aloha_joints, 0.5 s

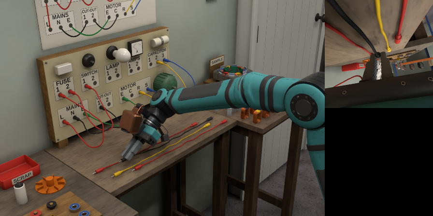R joints 24 19 93 55 75 -106, 838 -155 36, 35 72 -60, -89 45 1, 10. Base. Camera 294 852 723, 34 -84 -41, -93 -37 -3
[0.423, 0.331, 1.619, 0.967, 1.317, -1.854, 0.09, 0.000, 0.000, 0.000]

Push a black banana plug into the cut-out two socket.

[0.480, 0.176, 1.666, 0.985, 1.067, -1.378, 0.00, 0.000, 0.000, 0.000]
